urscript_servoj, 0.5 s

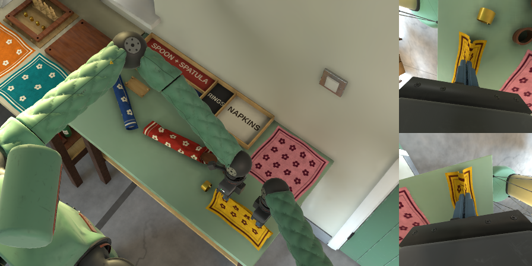R joints 94 66 -119 118 88 -74 -38, 582 -374 104, -21 0 -98, -98 0 21, 2. L joints 94 2 -117 97 104 -62 -2, 585 -227 104, -21 0 -98, 98 0 -21, 2. Torso joints 731. Base. Camera 16 -562 1809, 36 30 -88, 64 -77 0
servoj([1.6332, 1.1443, -2.0769, 2.0672, 1.5422, -1.2905, -0.6675]) # right
rq_move(251) # right
servoj([1.6435, 0.0286, -2.0438, 1.6899, 1.8180, -1.0832, -0.0414]) # left
rq_move(251) # left
set_torso([0.731])
set_base([0.000, 0.000, 0.0000])

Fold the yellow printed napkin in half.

servoj([1.6344, 1.1058, -2.0509, 1.9979, 1.7709, -1.4743, -0.7412]) # right
rq_move(255) # right
servoj([1.5783, 0.0605, -1.9555, 1.6229, 2.0394, -1.2268, -0.1845]) # left
rq_move(255) # left
